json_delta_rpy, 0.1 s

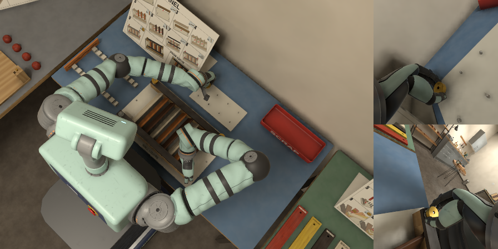R 258 -182 912, 0 0 -100, -77 -64 0, 20, tips 13 23 104, 21 55 105, 5 55 105. L 618 22 850, 0 0 -100, -100 0 0, 21, tips 13 -22 105, 20 -56 105, 5 -55 105. Base. Camera 6 -306 2305, 27 18 -95, 67 -74 5

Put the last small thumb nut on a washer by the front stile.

{"right": {"grip": 0.07}, "left": {"position": {"x": 0.1, "y": -0.1, "z": 12.0}, "grip": 0.07}}
